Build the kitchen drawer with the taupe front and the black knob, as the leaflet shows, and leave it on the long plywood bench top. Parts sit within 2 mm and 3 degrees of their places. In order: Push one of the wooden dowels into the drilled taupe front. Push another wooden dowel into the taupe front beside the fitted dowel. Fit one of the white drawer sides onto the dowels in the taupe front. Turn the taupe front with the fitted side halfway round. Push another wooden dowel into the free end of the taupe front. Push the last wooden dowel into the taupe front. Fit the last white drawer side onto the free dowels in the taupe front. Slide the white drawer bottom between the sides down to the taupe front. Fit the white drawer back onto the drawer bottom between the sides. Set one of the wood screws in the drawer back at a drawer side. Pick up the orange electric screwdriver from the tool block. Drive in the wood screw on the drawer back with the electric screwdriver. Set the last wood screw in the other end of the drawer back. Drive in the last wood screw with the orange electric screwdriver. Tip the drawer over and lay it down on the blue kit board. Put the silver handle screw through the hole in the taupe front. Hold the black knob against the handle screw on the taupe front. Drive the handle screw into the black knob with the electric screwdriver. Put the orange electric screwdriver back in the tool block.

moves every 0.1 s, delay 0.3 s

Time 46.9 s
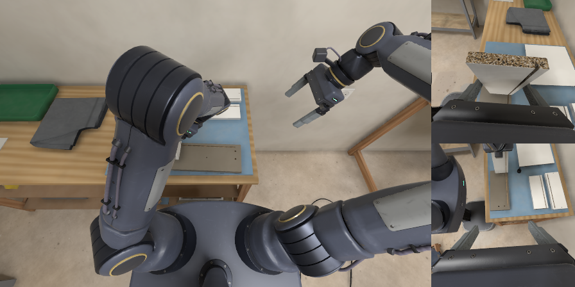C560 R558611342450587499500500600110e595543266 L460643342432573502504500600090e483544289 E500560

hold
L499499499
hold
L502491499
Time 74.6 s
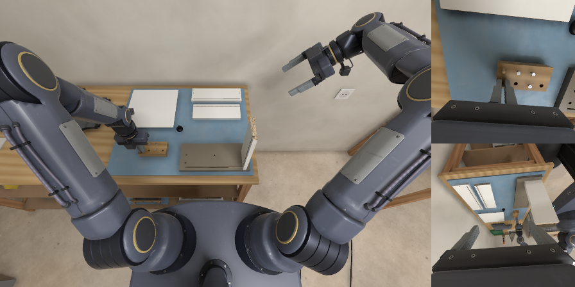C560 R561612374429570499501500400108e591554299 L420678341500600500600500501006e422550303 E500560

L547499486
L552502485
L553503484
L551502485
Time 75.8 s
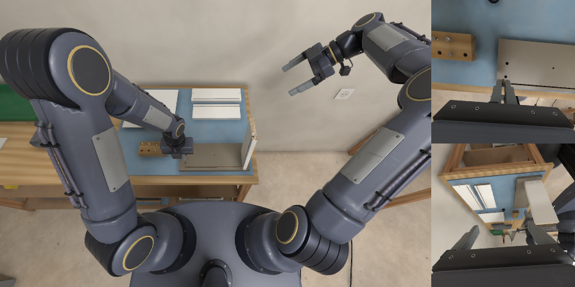C560 R561612374429570499501500400108e590554299 L467672328499600500600501501006e451542299 E500560

hold
hold
hold
hold
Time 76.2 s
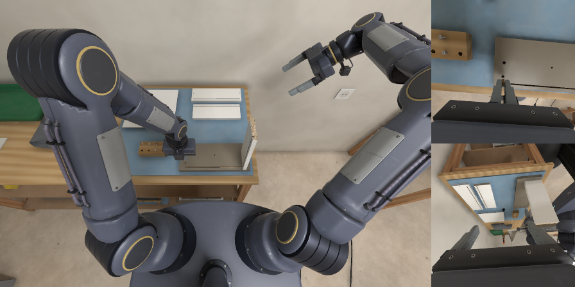C560 R561612374429570499501500400108e590554299 L468673328500600500600500501006e452543300 E500560

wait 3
L499506500
L498511501
L498510501
L499507500
L500507499
L500508499
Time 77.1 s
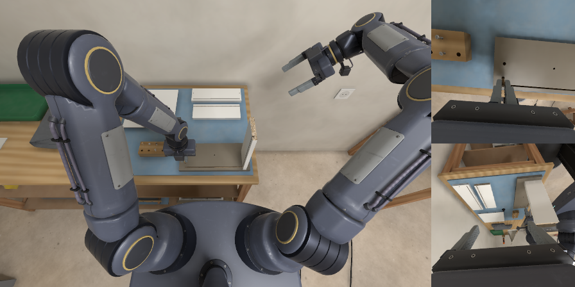C560 R561612374429570499501500400108e590554299 L468675328500600500600500501006e453544302 E500560

L499506499
hold
hold
hold
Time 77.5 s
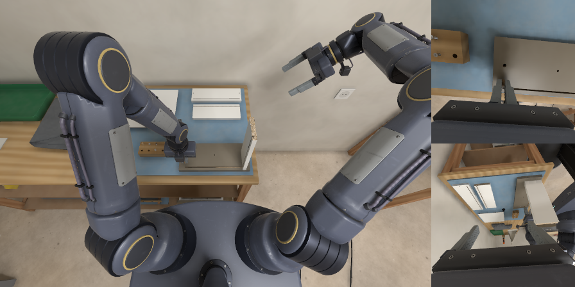C560 R561612374429570499501500400108e590554299 L468678329500600500600500501006e454546305 E500560

L499501499500500500510
L499500499500500500508
hold
hold
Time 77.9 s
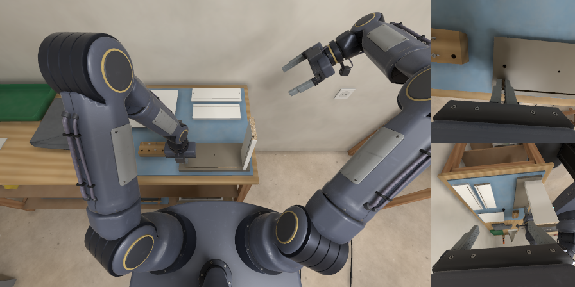C560 R561612375429570499501500400108e590554299 L468679329500600500600500501006e454547305 E500560

L500499499
hold
L500494499
L499486499
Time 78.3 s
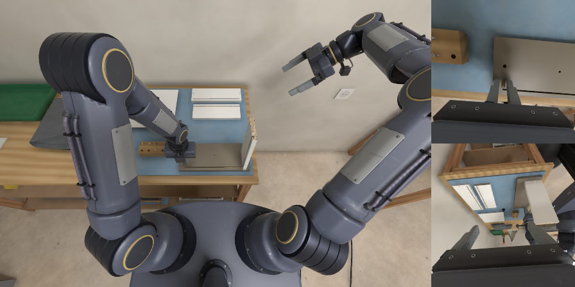C560 R561612374429570499501500400108e590554299 L468680329500600500600500501016e454547306 E500560

L499484499
L499491499
hold
hold
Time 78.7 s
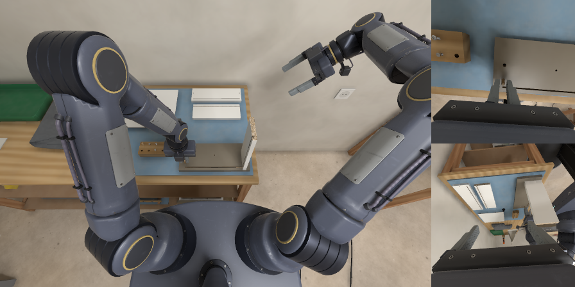C560 R561612374429570499501500400108e590554299 L468676328500600500600500501014e453545303 E500560

L500499499500500500486
hold
hold
hold
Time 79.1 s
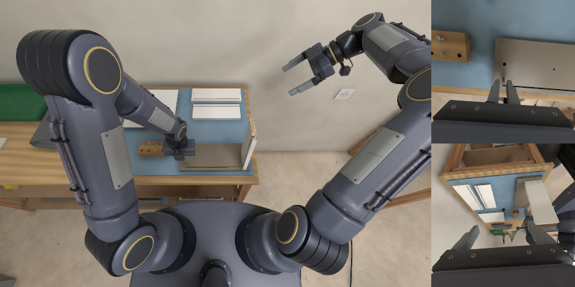C560 R561612374429570499501500400108e590554299 L468675328500600500600500501007e452544301 E500560

L499502499
L499506499
L499509499
L500509499
L499512499
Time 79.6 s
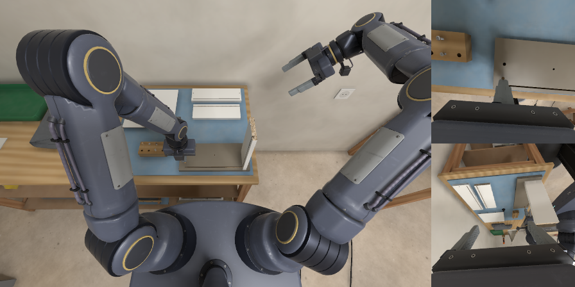C560 R561612374429570499501500400108e590554299 L468675328500600500600500501000e452544302 E500560

L499515499
L499514499
L499515499
hold
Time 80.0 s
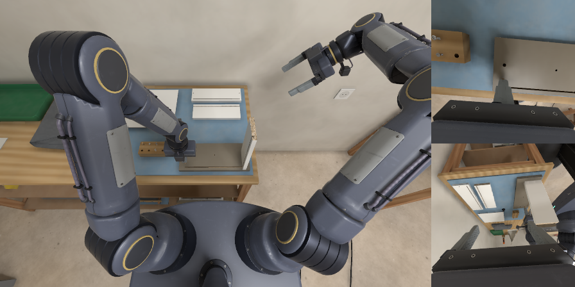C560 R561612375429570499501500400108e590554299 L468677329500600500600500501000e454546304 E500560

hold
hold
L499506499
L498496499499500500521
L490485503
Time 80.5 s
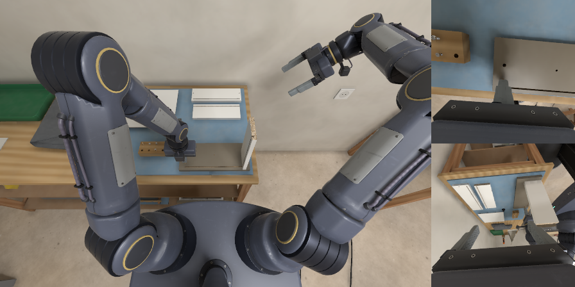C560 R561613375429570499501500400108e590554300 L468677329500600501600500501000e454546305 E500560

L480477507
L466481512
L456489517
L452494520
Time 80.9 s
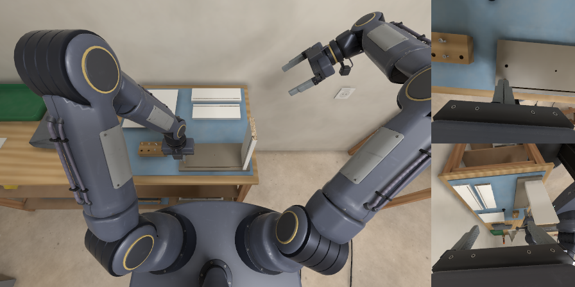C560 R561612374429570499501500400108e590554299 L465673330499600499600501501008e451544302 E500560

L451494520
L452494519
L451494519
L453494519
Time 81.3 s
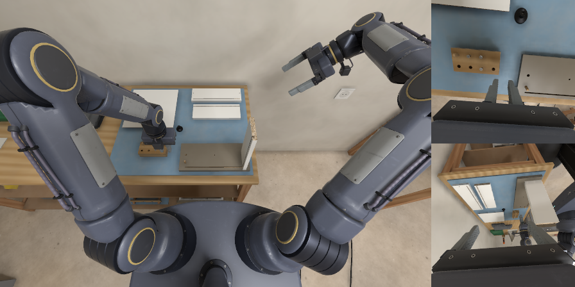C560 R561612374429570499501500400108e590554299 L447669337500600499600500501021e438543298 E500560

L455496518
L468504513
L483511507
L495508502
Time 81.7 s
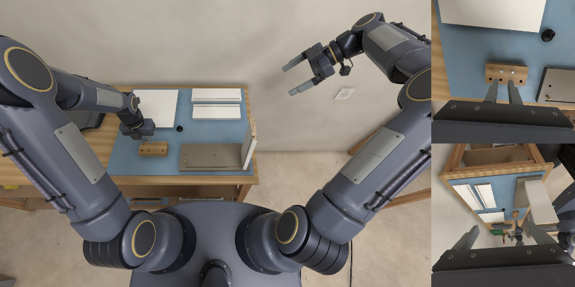C560 R561612374429570499501500400108e591554299 L427666346500600500600500501021e427545298 E500560

hold
L500500499
hold
hold
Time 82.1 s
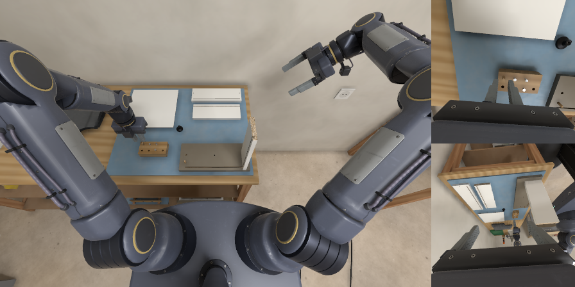C560 R561612374429570499501500400108e591554299 L420669349500600499600500501021e423549300 E500560

hold
L501509499501500500500
L501519498
L501521498
L500515499
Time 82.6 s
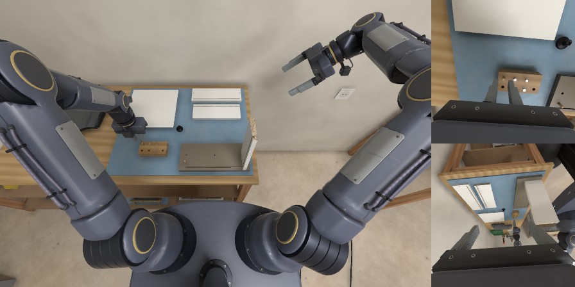C560 R561612374429570499501500400108e591554299 L420670349500600500600500501021e423549301 E500560

L500507499
L500502499
hold
L500500499500500500479
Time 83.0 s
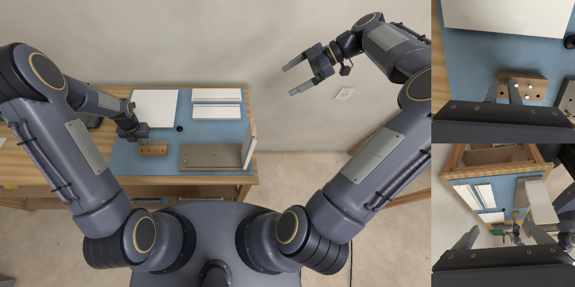C560 R561612374429570499501500400108e591554299 L420677349500600500600500501021e423553305 E500560

hold
hold
hold
hold
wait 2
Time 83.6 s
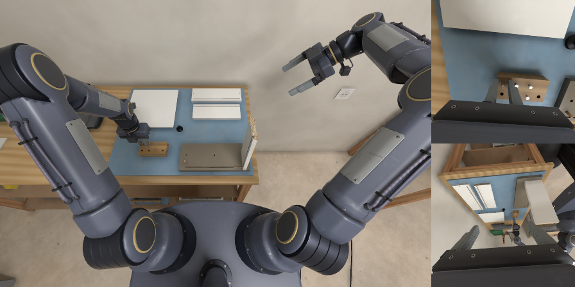C560 R561612374429570499501500400108e591554299 L420678349500600500600500501017e423553306 E500560

hold
L500481499
L504466498
L520471494
L537488490
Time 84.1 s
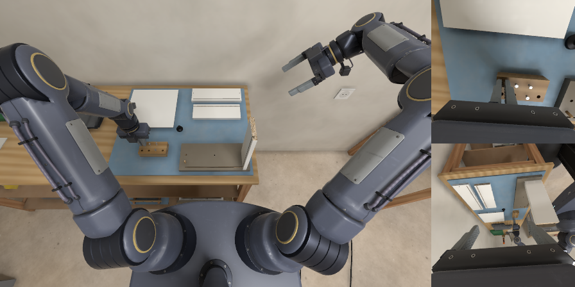C560 R561612374429570499501500400108e591554299 L420678349500600500600500501006e423553306 E500560

L547499489
L550502488
L552503487
L552502487
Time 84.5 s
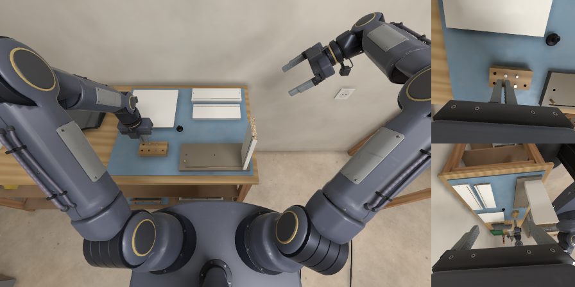C560 R561612374429570499501500400108e591554299 L429668347499600500600501501006e427546300 E500560

L551502487
L549503488500500499500
L538508490
L525512493
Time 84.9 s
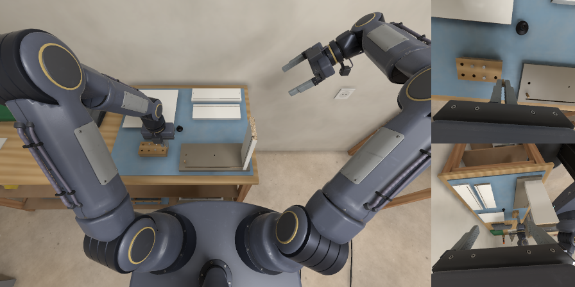C560 R561612374429570499501500400108e590554299 L451669342499600500600501501006e439544301 E500560

L511508497
L503502499
hold
hold
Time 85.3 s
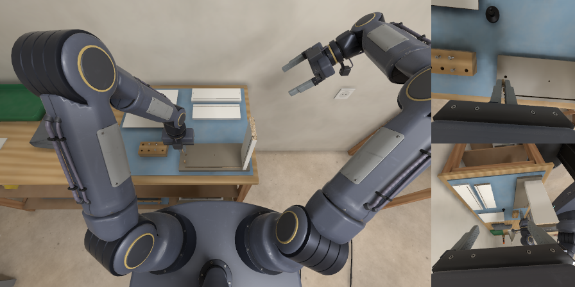C560 R561612374429570499501500400108e590554299 L467672338499600500600501501006e450545303 E500560

hold
L499506499
L498511499
L498510499
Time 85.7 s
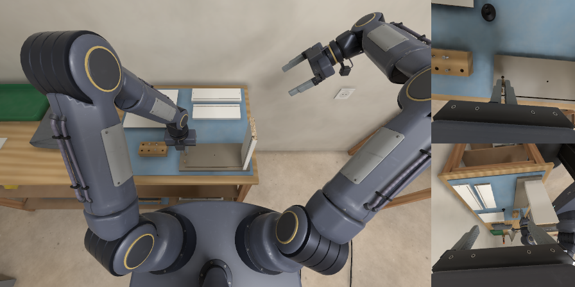C560 R561612374429570499501500400108e590554299 L468673338500600500600500501006e451545304 E500560

L499507499
L500507499
L500508499
L499505499
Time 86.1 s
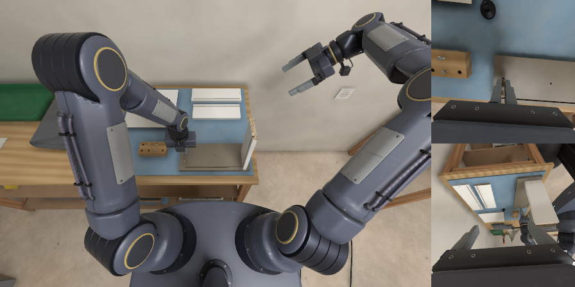C560 R561612374429570499501500400108e590554299 L468676338500600500600500501006e452547306 E500560

hold
L499502499
hold
L499502499500500500510
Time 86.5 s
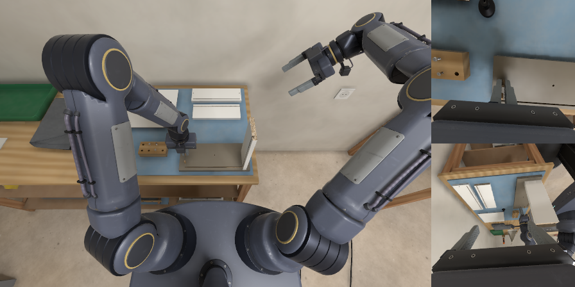C560 R561612374429570499501500400108e590554299 L468679338500600500600500501006e453549308 E500560

L499502499500500500508
hold
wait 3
L500497499
L500489499
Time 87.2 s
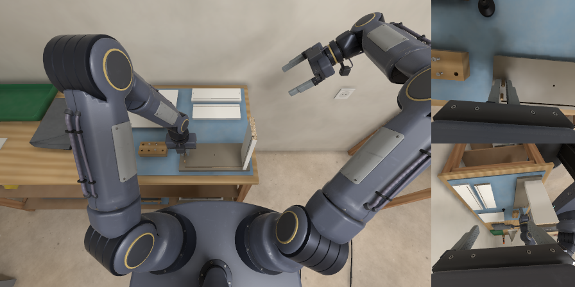C560 R561612375429570499501500400108e590554299 L468679338500600500600500500014e453549309 E500560

L499482499
L499485499
hold
hold
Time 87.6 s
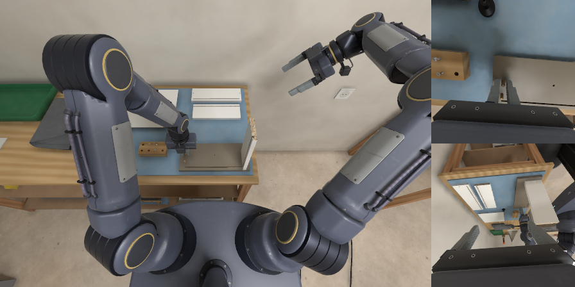C560 R561612374429570499501500400108e590554299 L468678338500600500600500501014e452548307 E500560

L500500499500500500486
hold
hold
hold
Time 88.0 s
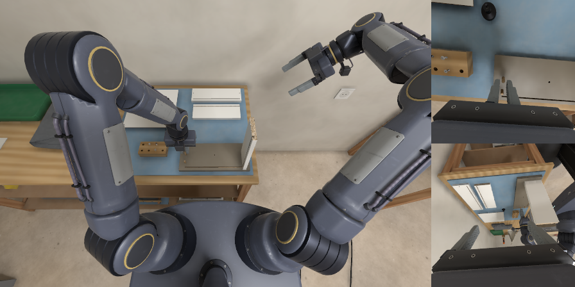C560 R561612374429570499501500400108e590554299 L468674338500600500600500500014e451546305 E500560

hold
hold
L499500499
L499504499
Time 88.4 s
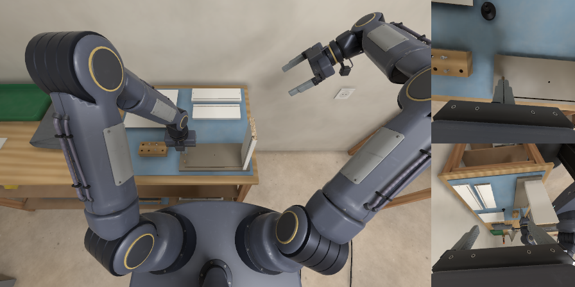C560 R561612374429570499501500400108e590554299 L468674338500600500600500501000e451546305 E500560

L499508499
L499510500
L500510500
L499514500
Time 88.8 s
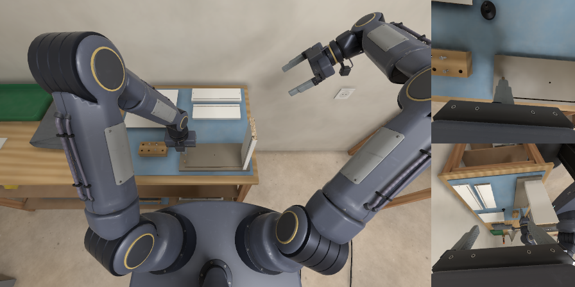C560 R561612374429570499501500400108e590554299 L468676338500600500600500500000e451547305 E500560

L499515499
L499514499
hold
hold
